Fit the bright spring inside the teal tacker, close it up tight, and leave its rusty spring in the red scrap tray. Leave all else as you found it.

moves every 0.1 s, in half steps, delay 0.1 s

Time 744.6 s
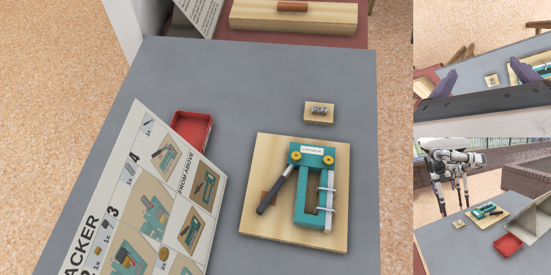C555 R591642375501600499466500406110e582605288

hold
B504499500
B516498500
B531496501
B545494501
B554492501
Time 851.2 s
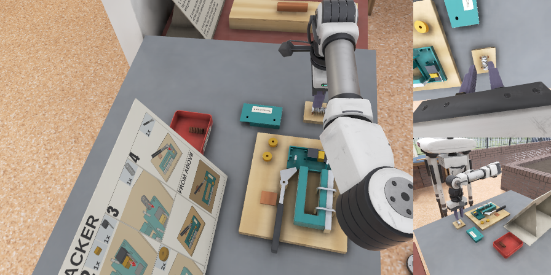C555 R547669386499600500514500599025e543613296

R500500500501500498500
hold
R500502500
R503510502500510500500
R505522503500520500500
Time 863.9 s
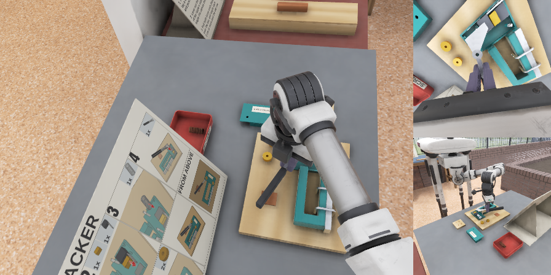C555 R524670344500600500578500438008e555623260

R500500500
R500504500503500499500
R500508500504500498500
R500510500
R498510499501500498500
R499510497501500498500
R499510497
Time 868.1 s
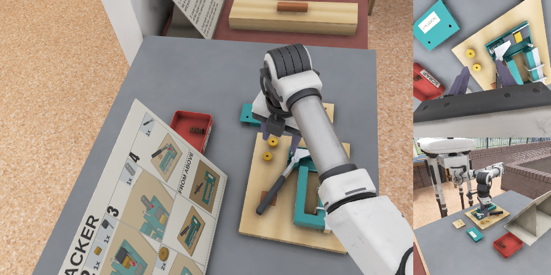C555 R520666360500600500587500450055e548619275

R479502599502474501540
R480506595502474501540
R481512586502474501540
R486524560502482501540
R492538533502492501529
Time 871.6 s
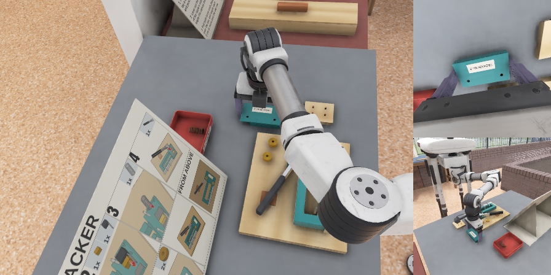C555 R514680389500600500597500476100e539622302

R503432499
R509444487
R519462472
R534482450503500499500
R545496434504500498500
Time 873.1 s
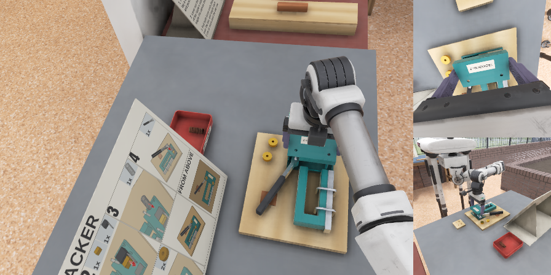C555 R538670354501600505597500476100e555619262

R500500500
hold
hold
R500504500
R500508500
R498510499
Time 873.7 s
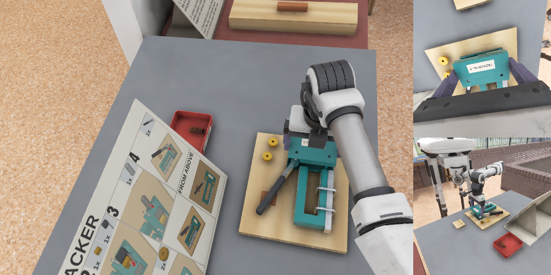C555 R538671354502600505597500476100e555619262

R498510499
R499510497
R501508498
R501508498499500502500
R500508500497500501500
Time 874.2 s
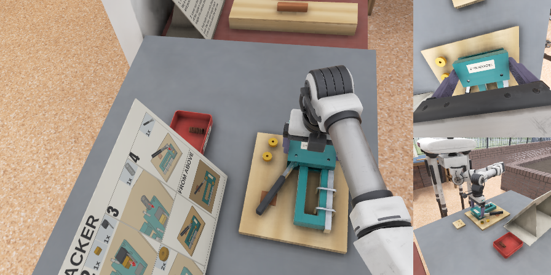C555 R538674353501600505597500476100e554621262

R500510500494500501500
R498510499492500502500
R500510500493500503500
R500508500
R500508500
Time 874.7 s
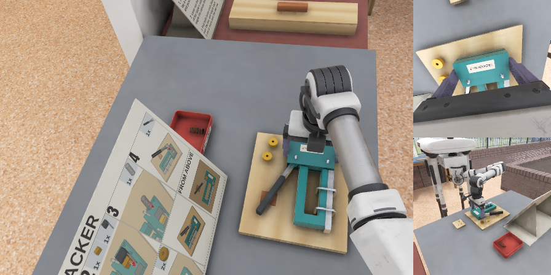C555 R538676353500600500597500476100e553620264

R500506500
hold
hold
R500502500500500500510
hold
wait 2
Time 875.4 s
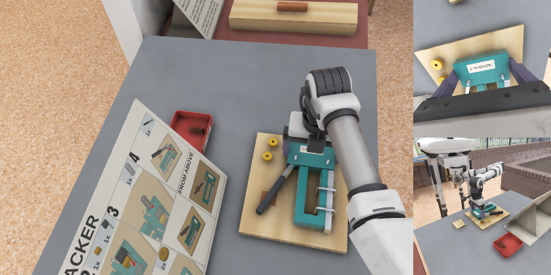C555 R538677353500600500597500476105e553620264

R500498500
R500486500
R500470500
R500460500
R500458500500494500460
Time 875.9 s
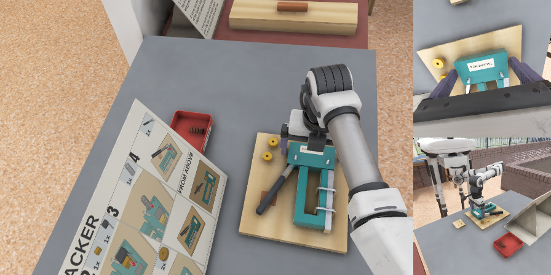C555 R538675353500600500597500476110e554619264

R493464500500478500460
R484472502500456500460
R479486503500428500500
R476494503500406500460e502484508
R472500503502398501460e494504506
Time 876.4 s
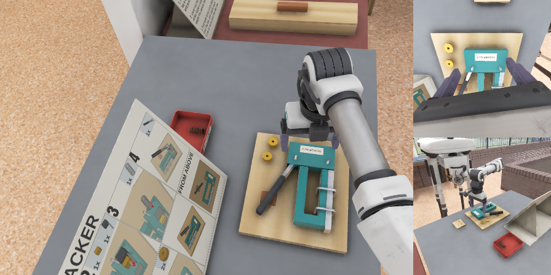C555 R536666353500600500600500507089e555612265

R469500503503396499460e496500507
R469502503503396499500e494502508
R472502503500396500500e493504510
R472502503500396500500e497492512
R471500504500394500500e495496511
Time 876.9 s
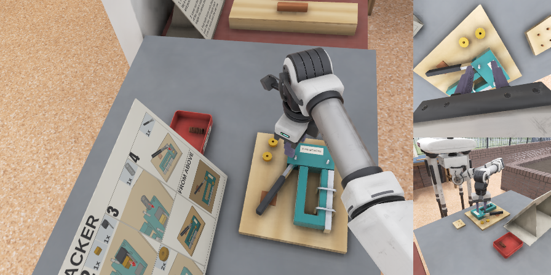C555 R527667354500600500545500589034e554612268

R471500504502394501500e493504510
R471502504502396501500e495498511
R472502503500396500500e492502512
R473502504500396500500e491504513
R474506502500396500500e496498509
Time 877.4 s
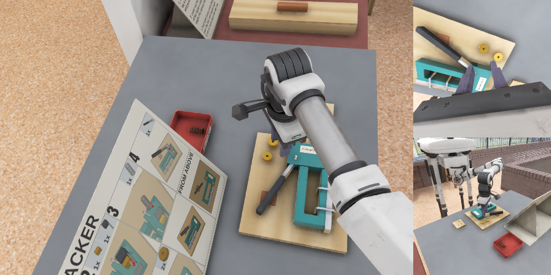C555 R520667355500600500461500592034e552612271

R477510502502404501500e494504508
R482522502502432501500e489526502
R484530502500464500500e488528504
R492522502500486500500e493514503
Re499502502
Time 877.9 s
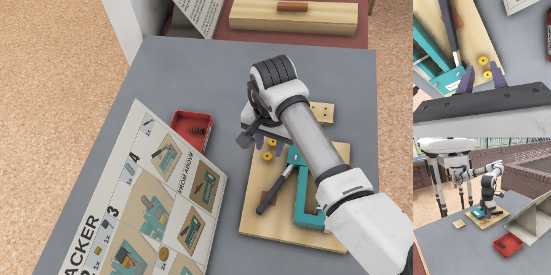C555 R514672356500600500410500544034e550616272

R501500498
hold
hold
R500502500
R500518500
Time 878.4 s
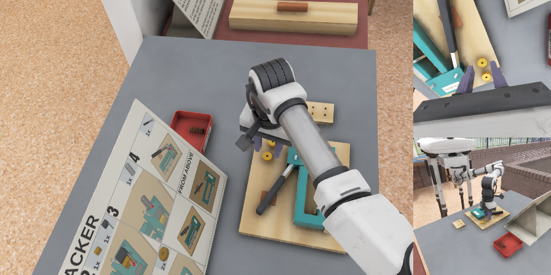C555 R514672356500600500410500544034e550616272

R498536499
R497538501
R499532502500502500500
R500518500
hold
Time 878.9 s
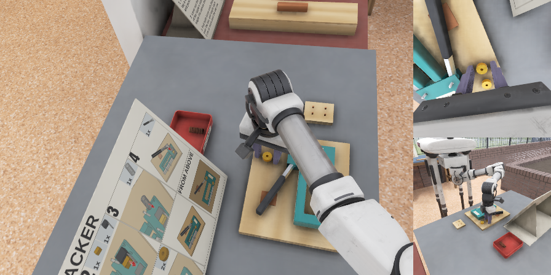C555 R514680356500600500411500545034e549619272

hold
R500500500500500500466
hold
hold
hold
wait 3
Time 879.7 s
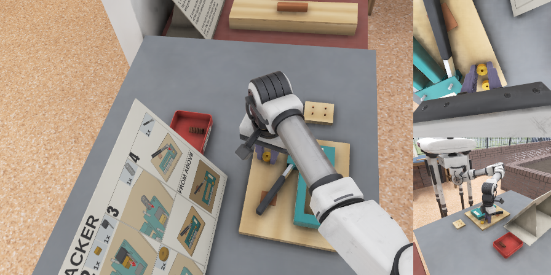C555 R514680356500600500411500545021e549619272

hold
R500480500
R500460500
R500448500
R506448499
R519456493500496500500
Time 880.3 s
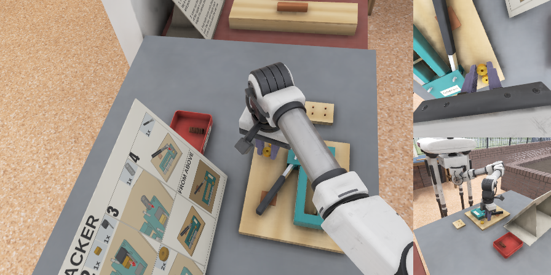C555 R514672356500600500411500545021e550615272

R537468489500492500500
R557486483500486500500e520488470
R568502481500484500500
R554516484500488500500
R533522491499494497500
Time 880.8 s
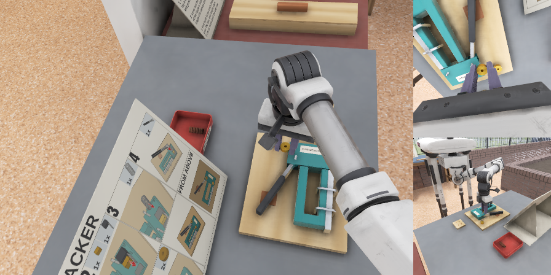C555 R525667352499600500407499537021e555611266

R514516497
hold
R500500500
hold
R500502500
R500504500
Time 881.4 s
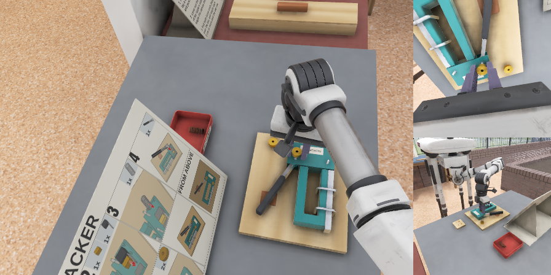C555 R529670351500600500406500534021e556612264

R498508499
R498508499
R500508500
R500510500
R500510500
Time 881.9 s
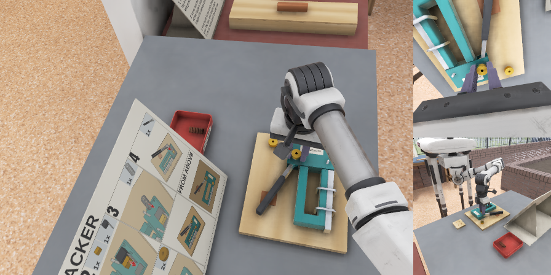C555 R529672351500600500406500534021e555613264

R500510500
R499508502
hold
R500500500
hold
hold
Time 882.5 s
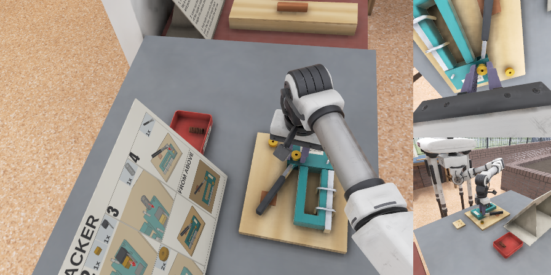C555 R529673351500600500406500534021e555613264

hold
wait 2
R501500503500544500500
R501502503499590502500
R499502502499610502500
R499502502500610500500
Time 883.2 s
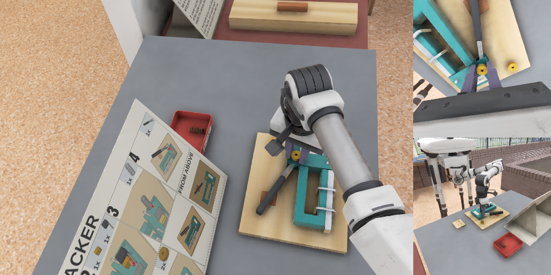C555 R529673351500600500421500561021e554616264

R499502502500610500500e489538498
R501502503500612500500
R501502503500612500500
R501502503500612500500
R499502502498612499500
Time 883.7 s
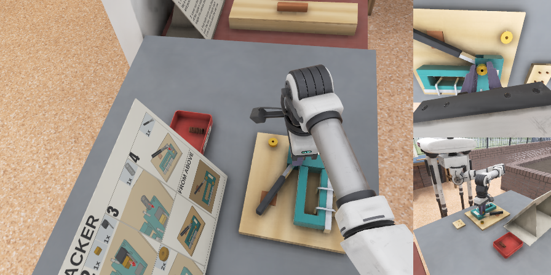C555 R529673351500600500509500600021e552624264

R499502502497612501500e491532503
R501502503499612502500e496512502
R501502503500612500500e502490501
R501502503500612500500
R501502503499612502500
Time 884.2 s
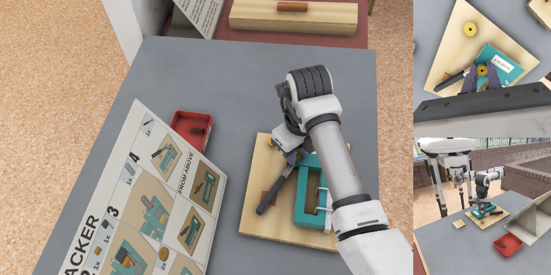C555 R529673351500600500589500546021e551627264

R501502503499612502500e500498500
R501502503500612500500e502490501
R501502503500612500500
R501502503500612500500
R501502503499612502500e501492503
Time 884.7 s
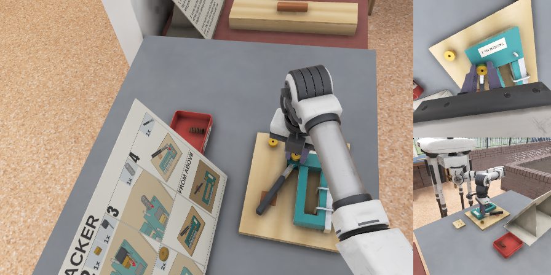C555 R529673351500600500586500449021e551628264

R501502503499612502500
R502502501499610502500
R502502501498610499500e499500502
R502502501498612499500e502486501
R502502501498612499500
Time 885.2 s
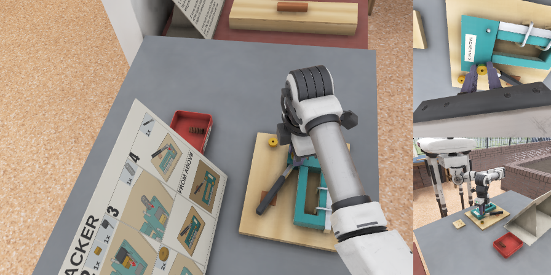C555 R529673351500600500503500400021e551629264

R502502501497612501500
R502502501499604502500
R502502501500568500500
hold
hold
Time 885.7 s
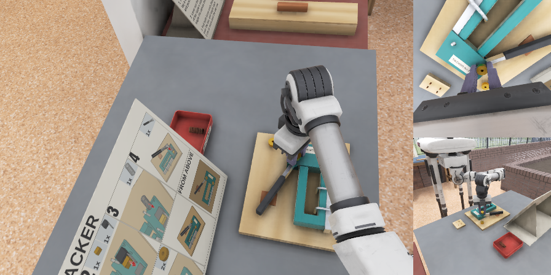C555 R529673351500600500425500434021e550631264

hold
R500500500
hold
hold
hold
R500500500500500500510
R500500500500500500509
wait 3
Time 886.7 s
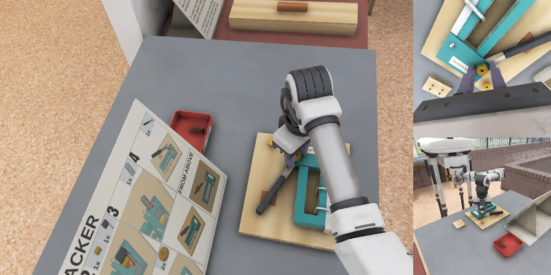C555 R529673351500600500423500436030e550631264

hold
R500500500500484500500
R500502500500442500500
R502502501500406500500
R502502501500392500500
R500500500501390498500
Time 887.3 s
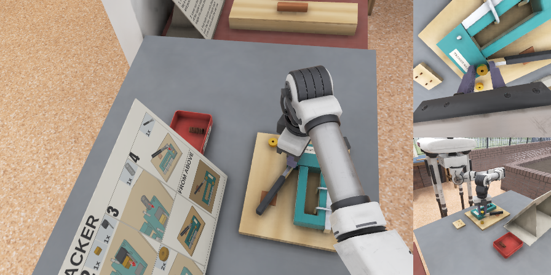C555 R529673351500600500452500412030e551629264

R500500500503390499500
R500500500502390501500
R500498500500390500500
R500498500501388498500
R498500499503388499500
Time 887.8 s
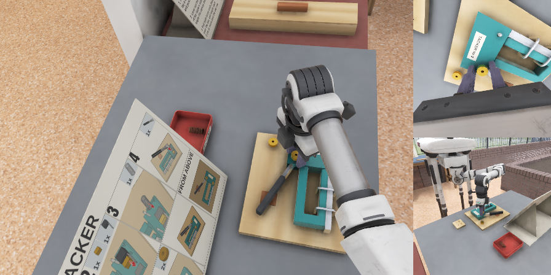C555 R529673351500600500548500412030e552622264

R500500500502390501500
R500500500500390500500
R500500500501390498500
R500500500503390499500e507482500
R500500500502390501500e503494499
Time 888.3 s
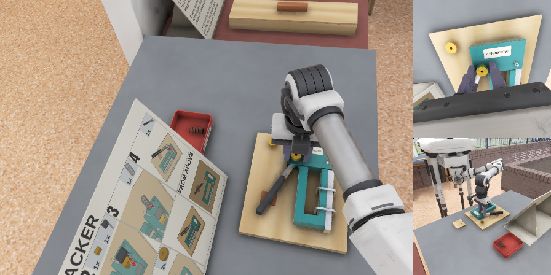C555 R529673351500600500600500494030e555614264

R500500500500390500500e502494501
R500500500500390500500e497506501
R500498500502390501500
R500500500502390501500e500502500
R500500500501388498500e498506499
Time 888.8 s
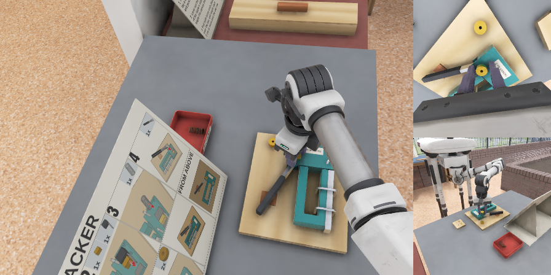C555 R529673351500600500559500581030e555613264

R499500502501388498500
R500500500500390500500e500498500
R502498501502390501500e498504499
R500500500502390501500e497510498
R498500499500390500500e498504499
